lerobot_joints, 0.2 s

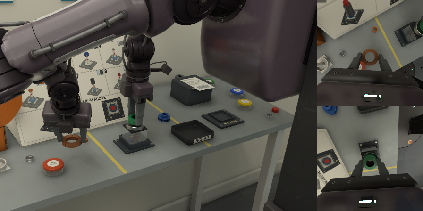R joints 78 1 -103 76 -74 -10 82, 436 59 92, 1 0 -100, -99 12 -1, 41. L joints 16 69 -44 113 -46 -24 -107, 435 257 80, 35 -24 -91, -56 -83 0, 51. Torso joints 805. Base. Camera -384 603 594, 72 -55 -42, -58 -81 7
{"right_j1.pos": 77.6, "right_j2.pos": 0.7, "right_j3.pos": -103.0, "right_j4.pos": 75.7, "right_j5.pos": -74.0, "right_j6.pos": -9.6, "right_j7.pos": 82.0, "right_grip.pos": 37, "left_j1.pos": 16.0, "left_j2.pos": 69.1, "left_j3.pos": -43.7, "left_j4.pos": 112.5, "left_j5.pos": -45.7, "left_j6.pos": -23.8, "left_j7.pos": -107.1, "left_grip.pos": 46, "t1.pos": 804.6, "forward.pos": 0.0, "left.pos": 0.0, "turn_left.pos": 0.0}

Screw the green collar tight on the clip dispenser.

{"right_j1.pos": 77.5, "right_j2.pos": 1.0, "right_j3.pos": -102.8, "right_j4.pos": 75.9, "right_j5.pos": -74.0, "right_j6.pos": -9.5, "right_j7.pos": 108.0, "right_grip.pos": 23, "left_j1.pos": 15.9, "left_j2.pos": 69.1, "left_j3.pos": -43.7, "left_j4.pos": 112.6, "left_j5.pos": -45.6, "left_j6.pos": -23.8, "left_j7.pos": -107.2, "left_grip.pos": 39, "t1.pos": 805.0, "forward.pos": -0.1, "left.pos": -0.1, "turn_left.pos": 0.0}
